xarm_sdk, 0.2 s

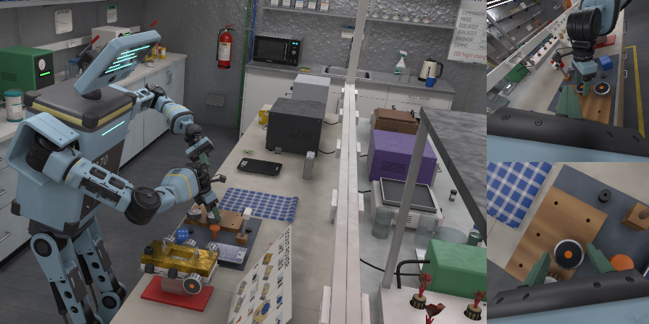R 465 147 59, 31 26 -91, 67 -74 1, 69. L 392 274 207, 55 -78 -32, -73 -25 -64, 0. Base. Camera 846 -1487 953, -16 92 -37, 98 20 9
right.set_servo_cartesian([464.8, 147.4, 59.4, 179.3, -24.1, 42.2])
right.set_gripper_position(534)
left.set_servo_cartesian([392.2, 273.9, 207.0, -116.3, -44.5, -125.7])
left.set_gripper_position(0)
base.move(0.0, 0.0, 0.0)

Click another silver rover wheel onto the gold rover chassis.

right.set_servo_cartesian([464.2, 146.6, 47.8, 179.2, -24.1, 42.7])
left.set_servo_cartesian([392.2, 274.0, 207.1, -116.2, -44.5, -125.8])
left.set_gripper_position(1)
base.move(0.0, -0.1, 0.0)
